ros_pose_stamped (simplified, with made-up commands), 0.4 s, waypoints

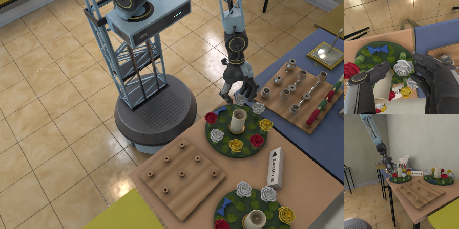R 625 86 887, 27 -7 -96, 26 97 0, 62, tips 0 -41 176, 30 37 178, 0 44 178, -30 37 178. Camera 999 -500 1825, -45 29 -84, 65 76 -9
pose: {position: {x: 0.6252, y: 0.0855, z: 0.8869}, orientation: {x: 0.131, y: 0.981, z: -0.017, w: 0.139}}
gripper: {position: 0.0616}
thumb: {thumb_x: 0.0000, thumb_y: -0.0412, thumb_z: 0.1760}
index: {index_x: 0.0303, index_y: 0.0370, index_z: 0.1780}
middle: {middle_x: 0.0000, middle_y: 0.0437, middle_z: 0.1784}
ring: {ring_x: -0.0303, ring_y: 0.0370, ring_z: 0.1783}

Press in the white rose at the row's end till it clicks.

pose: {position: {x: 0.6256, y: 0.0854, z: 0.9066}, orientation: {x: 0.131, y: 0.981, z: -0.017, w: 0.139}}
gripper: {position: 0.0606}
thumb: {thumb_x: 0.0000, thumb_y: -0.0428, thumb_z: 0.1761}
index: {index_x: 0.0303, index_y: 0.0398, index_z: 0.1779}
middle: {middle_x: 0.0000, middle_y: 0.0409, middle_z: 0.1784}
ring: {ring_x: -0.0303, ring_y: 0.0388, ring_z: 0.1784}
